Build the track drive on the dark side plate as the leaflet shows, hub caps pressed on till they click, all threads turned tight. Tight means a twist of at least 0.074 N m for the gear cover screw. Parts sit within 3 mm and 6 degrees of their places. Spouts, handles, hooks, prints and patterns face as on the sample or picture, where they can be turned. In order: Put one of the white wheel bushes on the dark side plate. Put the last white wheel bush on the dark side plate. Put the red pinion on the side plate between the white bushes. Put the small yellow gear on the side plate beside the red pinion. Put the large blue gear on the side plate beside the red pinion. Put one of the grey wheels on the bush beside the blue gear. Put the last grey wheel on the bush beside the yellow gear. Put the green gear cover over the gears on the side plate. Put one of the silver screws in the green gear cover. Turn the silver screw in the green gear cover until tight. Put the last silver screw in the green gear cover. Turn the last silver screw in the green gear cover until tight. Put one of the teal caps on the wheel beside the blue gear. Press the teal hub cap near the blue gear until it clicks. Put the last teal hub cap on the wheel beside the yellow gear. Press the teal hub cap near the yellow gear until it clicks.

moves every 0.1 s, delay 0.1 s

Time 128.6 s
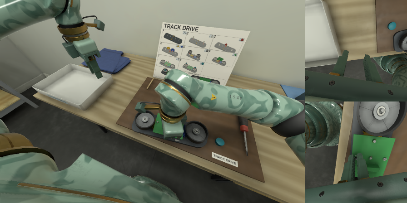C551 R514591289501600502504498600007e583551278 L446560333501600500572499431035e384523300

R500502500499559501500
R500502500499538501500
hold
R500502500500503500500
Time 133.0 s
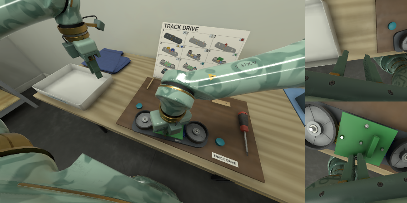C551 R514591289501600501599499516007e580513276 L446560333501600500572499431035e384523300

R500500500500561500500
R500500500501561501500
R500499500501561500500
R500500500500561500500
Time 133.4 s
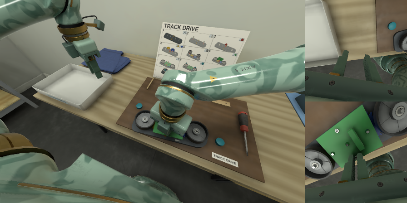C551 R514591289500600501575500434007e582517277 L446560333501600500572499431035e384523300

R500500500500561500500
R500500500501561501500
R500500500501561501500e505516501
R500500500500561501500
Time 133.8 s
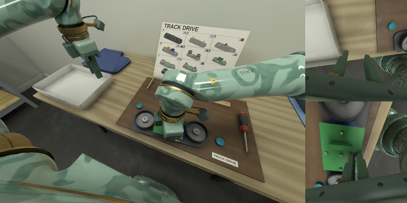C551 R514591289501600501497501400007e583521278 L446560333501600500572499431035e384523300

R500500499500561500500
R500500499500561500500
R500500499500561500500
R500500499500561501500
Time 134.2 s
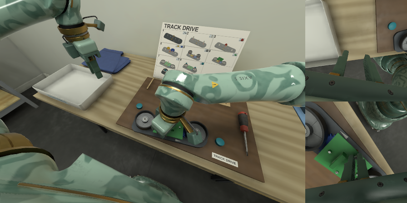C551 R514592289501600501422501438007e584528278 L446560333501600500572499431035e384523300

R500500499500561501500
R500500499500561501500e501520500
R500500499500561500500
R500500499500561501500
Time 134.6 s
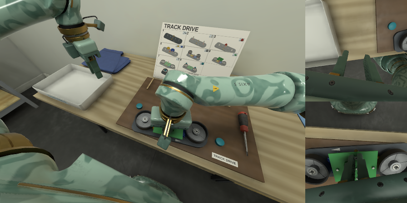C551 R514592289501600502402500521007e585535279 L446560333501600500572499431035e384524300

R500500499500561501500
R500500499499561501500
R500500499499561501500
R500500499500561501500e497523499
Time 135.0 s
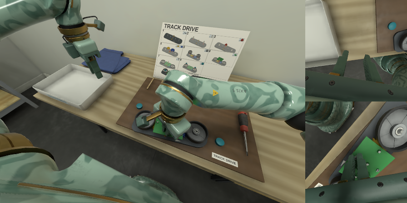C551 R514592289500600501453499589007e585543278 L446560333501600500572499431035e384524300

R499500500500561500500
R499500500499561501500
R499500500500557501500
R499500500500537501500
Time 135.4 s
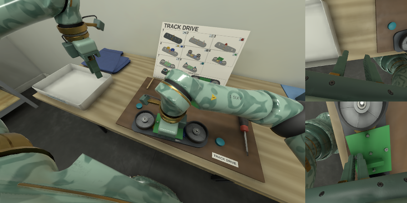C551 R514591288501600501538499592007e583551278 L446559333501600500572499431035e384523300

hold
R499499500500502500500
hold
hold
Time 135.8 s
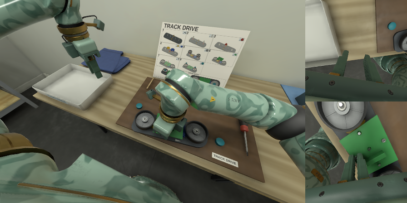C551 R514591288501600501558499581007e582554277 L446559333501600500572499431035e384523300

R499499500500475500510
R499500500501450500505
R500500499500438500500
R500499499500438500500e504482501
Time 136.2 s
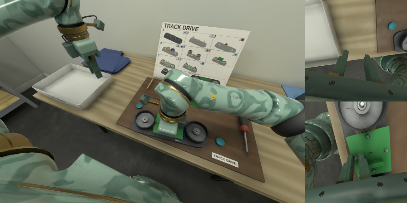C551 R514592288501600501517498599012e583551278 L446559333501600500572499431035e384523300

R500499500500438500500
R500500500500438500500
R500500499500438500500
R500499499500438500500
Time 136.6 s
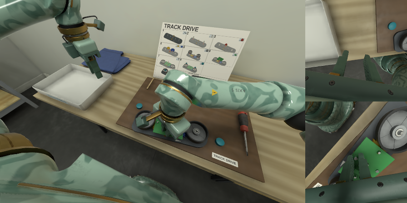C551 R514592289500600501434500575012e585543278 L446560333501600500572499431035e384523300

R500499499501439500500
R500499499501439499500
R500500500500438499500
R500500500500438500500e500486499
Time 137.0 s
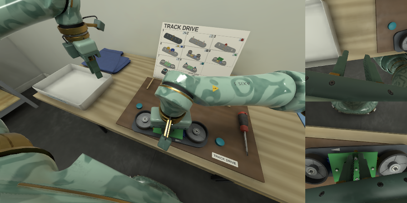C551 R513592288501600502400501496012e585534279 L446560333501600500572499431035e384523300

R500499500500438500500
R500499499500438500500
R500499499500439499500
R500500499500438499500
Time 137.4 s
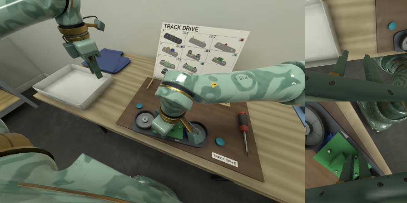C551 R513592289500600501440501420012e584527278 L446560333501600500572499431035e384524300

R500500499500438500500
R500499499500438500500
R500499500500439500500e498491499
R500500500500439499500
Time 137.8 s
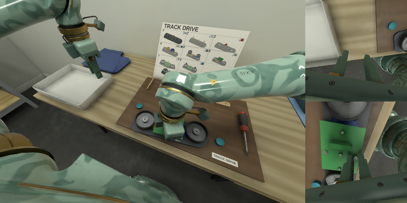C551 R513592288500600502524502403012e583521278 L446560333501600500572499431035e384523300

R501500500500438499500
R500499499500438500500
R500499499499438500500
R500500499500438499500
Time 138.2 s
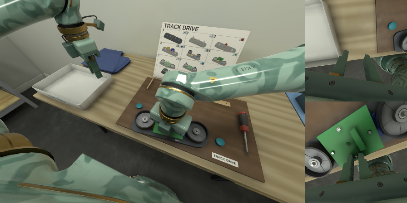C551 R513591288500600501590500457012e582516277 L446559333501600500572499431035e384523300

R500500500500438499500
R500500499500439500500
R500499500500439500500
R500499500500442500500
